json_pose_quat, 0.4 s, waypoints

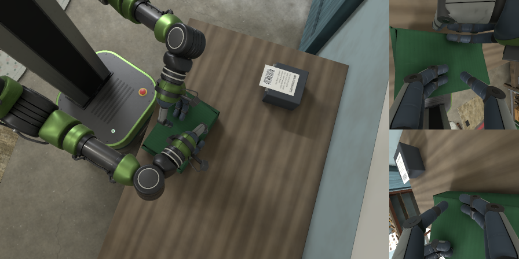R 620 4 108, 13 57 -81, 3 -82 -57, 22, tips 0 -20 145, 12 18 146, -12 20 147. L 528 -1 138, 25 -34 -91, -7 -94 33, 21, tips 0 20 145, 12 -19 146, -12 -18 146. Base. Camera 695 -127 929, -12 16 -98, 82 57 -1
{"right": {"position": [0.620, 0.004, 0.108], "rotation": [0.299, -0.952, 0.005, -0.064], "gripper": 0.022, "thumb": [0.000, -0.020, 0.145], "index": [0.012, 0.018, 0.146], "middle": [-0.012, 0.020, 0.147]}, "left": {"position": [0.528, -0.001, 0.138], "rotation": [0.173, 0.976, -0.014, 0.130], "gripper": 0.021, "thumb": [0.000, 0.020, 0.145], "index": [0.012, -0.019, 0.146], "middle": [-0.012, -0.018, 0.146]}, "base": [0.000, 0.000, 0.000]}

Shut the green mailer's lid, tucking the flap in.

{"right": {"position": [0.617, 0.005, 0.105], "rotation": [0.301, -0.951, 0.006, -0.063], "gripper": 0.026, "thumb": [0.000, -0.019, 0.146], "index": [0.012, 0.019, 0.146], "middle": [-0.012, 0.028, 0.149]}, "left": {"position": [0.520, -0.001, 0.105], "rotation": [0.172, 0.976, -0.013, 0.129], "gripper": 0.022, "middle": [-0.012, -0.019, 0.146]}}
